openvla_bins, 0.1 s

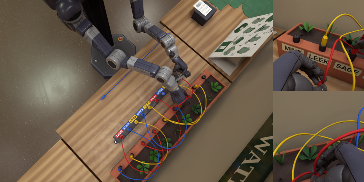R 291 33 951, 58 4 81, 21 96 -20, 3, tips 16 37 123, 23 52 125, 7 57 125, -10 41 61, -21 40 55. L 259 -82 1031, -13 84 53, -98 -17 2, 3, tips 16 -37 123, 24 -53 125, 5 -57 125, -10 -40 63, -21 -39 56. Base. Camera 1932, 2 -20 -98

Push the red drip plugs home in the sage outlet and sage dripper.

128 128 131 128 128 128 0 128 128 128 128 128 128 128 127 128 128 128 128 128 128 127 127 129 131 128 128 128 0 129 125 125 127 130 127 128 130 127 128 128 127 128 128 128 128 128 128
